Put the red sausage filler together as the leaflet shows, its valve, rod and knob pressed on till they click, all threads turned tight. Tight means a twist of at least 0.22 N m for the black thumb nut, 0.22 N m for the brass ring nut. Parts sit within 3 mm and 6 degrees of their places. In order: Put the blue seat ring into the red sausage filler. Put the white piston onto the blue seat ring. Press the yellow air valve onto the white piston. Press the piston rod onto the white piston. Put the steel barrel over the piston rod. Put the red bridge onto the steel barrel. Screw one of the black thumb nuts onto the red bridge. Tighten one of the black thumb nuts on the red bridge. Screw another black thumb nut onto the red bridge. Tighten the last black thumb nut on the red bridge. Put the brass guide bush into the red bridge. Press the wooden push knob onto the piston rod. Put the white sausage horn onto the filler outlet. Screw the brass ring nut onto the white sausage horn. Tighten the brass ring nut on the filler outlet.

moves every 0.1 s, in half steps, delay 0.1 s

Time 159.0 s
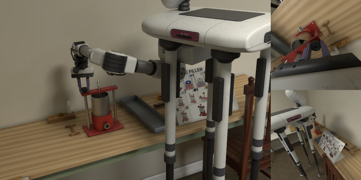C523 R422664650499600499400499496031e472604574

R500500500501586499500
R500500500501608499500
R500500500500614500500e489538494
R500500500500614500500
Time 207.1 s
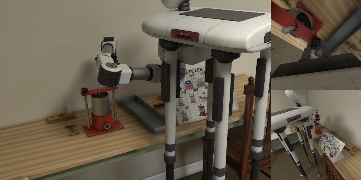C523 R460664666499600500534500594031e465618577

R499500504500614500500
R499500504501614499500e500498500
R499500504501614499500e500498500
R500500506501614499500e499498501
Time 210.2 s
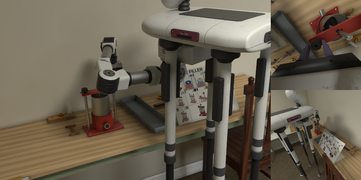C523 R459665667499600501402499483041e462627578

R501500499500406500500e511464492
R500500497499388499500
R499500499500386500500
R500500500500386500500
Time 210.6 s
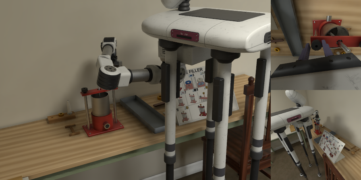C523 R459665667499600500426500433041e464621577

R500500500500386500500
R500500500500386500500e517452497
R500498500500386500500
R500498500500386500500
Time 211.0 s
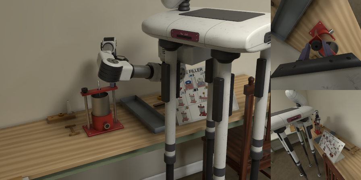C523 R459665667499600500498500400041e467612577

R500500500500386500500e510474499
R500500500500388500500e504490499
R500500500500388500500e499504499
R500500500500386500500e500502497
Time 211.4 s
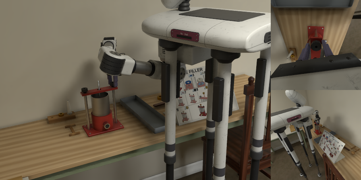C523 R459665667499600500563500423041e469606577

R500500500500386500500e499506499
R500500500500386500500e500502497
R500500500500386500500e503494500
R500500500500386500500e501498499
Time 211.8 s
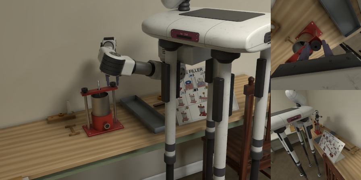C523 R459665667500600500600500502041e469606577

R500500500500386500500e503496500
R500500500499388501500e497506500
R500500500499386501500e500498500
R500500500500386500500e497506500
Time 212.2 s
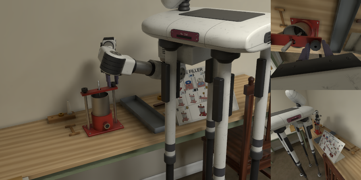C523 R459665667499600500568500574041e469606577

R500500500500386500500
R500500500500388500500e500502500
R500500500500386500500e501498501
R500500500500386500500e496512499
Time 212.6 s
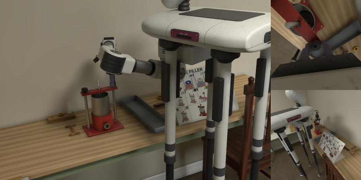C523 R459665667499600500504500600041e469605577

R500500500499386501500e501494501
R500500500500386500500
R500500500500404500500
R500500500500444500500
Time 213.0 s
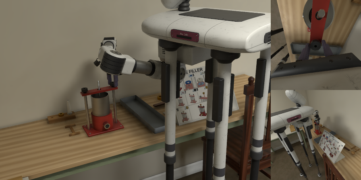C523 R459665667499600500423499564041e470604577

R500500500
hold
R500500500500500500479
hold
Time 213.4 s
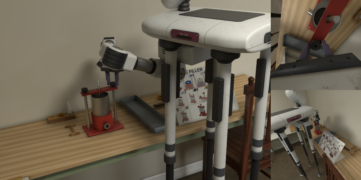C523 R459665667499600500410499543041e472600577

hold
hold
hold
hold
R500500500500518500500
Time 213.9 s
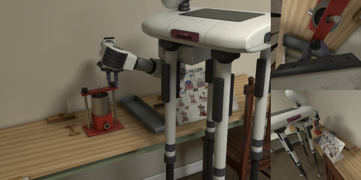C523 R459665667499600500410499543031e472600577

R500500500500560500500
R500500500500596500500e479548496
R500500500500610500500
R499500501500612500500
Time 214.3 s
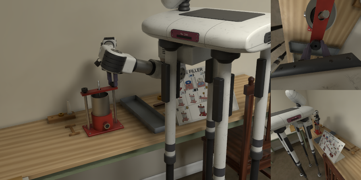C523 R459665667499600500431499573031e470605577

R499500501500614500500
R499500501500614500500
R497500503500614500500
R497500503500614500500e483548508
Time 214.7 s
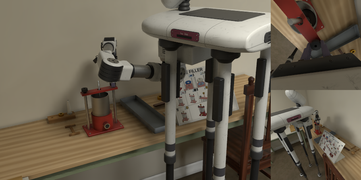C523 R460665667499600500505500600031e466614576

R499500504500614500500e486538508
R499500504500614500500e496508504
R499500504500614500500
R500500506500614500500e499498501
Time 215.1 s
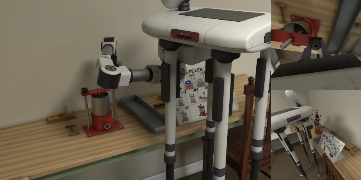C523 R459665666499600500575501566031e464621577

R500500506500614500500e500492503
R500500506500614500500
R501500504501614499500e500500500
R501500504501614499500e500496503
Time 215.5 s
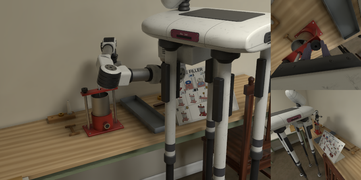C523 R459665666499600500600501491031e464621577

R501500504500614500500e501490501
R501500504499614499500e499494501
R501500504499614499500
R501500504499614499500e497498503
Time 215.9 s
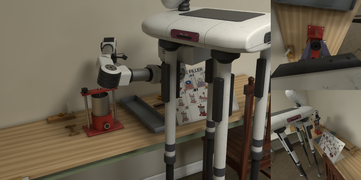C523 R459665666499600500562501422031e464620577

R501500504499614499500e497498503
R503500503499614499500e497502503
R503500503499614499500e499494504
R503500503499614499500
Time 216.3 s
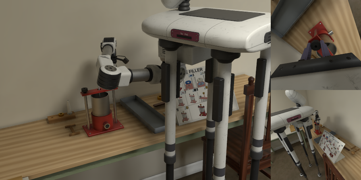C523 R459665667499600500487500401031e464622577

R503500503499614499500e497496506
R503500503499614499500e500490503
R503500503500614500500
R503500503500598500500
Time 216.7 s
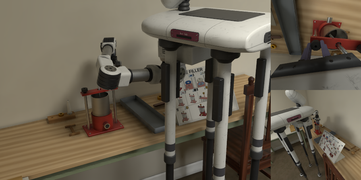C523 R459665667499600501426500433031e464621577

R501500501500556500500
hold
hold
R503500503500500500510
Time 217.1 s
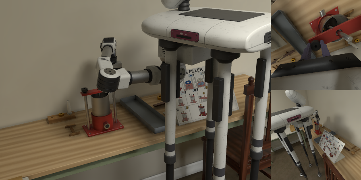C523 R459665667499600501402499482031e463625577

hold
hold
hold
R501500501
hold
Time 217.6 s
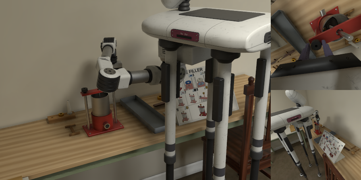C523 R460665667499600501402499482041e463625578

R499500499500496500500
R500500500500466500500
R500500500500426500500
R500500500499402499500
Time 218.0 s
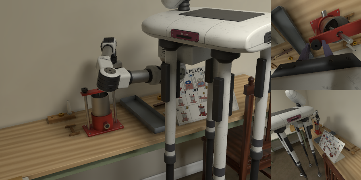C523 R459665667499600501406500467041e463624577

R500500500499394499500e513454496
R500500500500394500500
R500500500499394501500
R500500500500394500500
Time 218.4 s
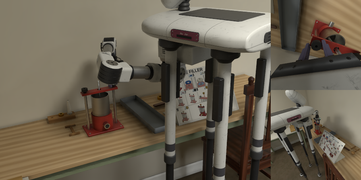C523 R459665667499600500445500416041e466615577

R500500500500394500500
R499500499500394500500
R500498500500394500500e508480500
R500498500500394500500e504492499
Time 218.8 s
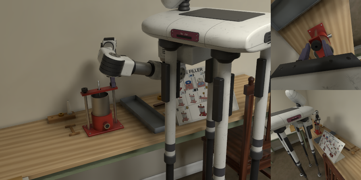C523 R459665667499600500526500404041e468607577

R500500500500394500500e501496499
R500500500500394500500e500500497
R500500500500394500500e503494500
R500500500500394500500e499506499
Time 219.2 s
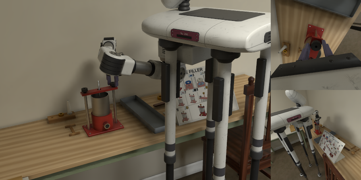C523 R459665667499600500580500440041e469606577

R500500500500394500500
R500500500500394500500e499504499
R500500500499394501500e500500500
R501500501500394500500e500500500
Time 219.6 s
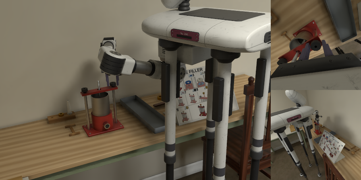C523 R459665667500600500598500520041e469605577

R500500500500396500500e500500500
R500500500500428500500
R500502500500468500500
hold
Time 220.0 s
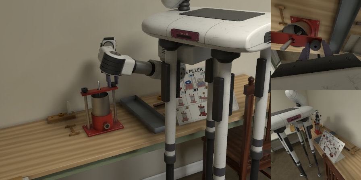C523 R459665667500600500569500572041e469606577

R500500500500500500479
hold
hold
hold
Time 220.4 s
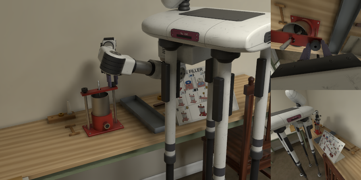C523 R459665667500600500569500573032e469605577

R501500501500504500500
R501500501500534500500
R501500501500572500500
R501500501500596500500
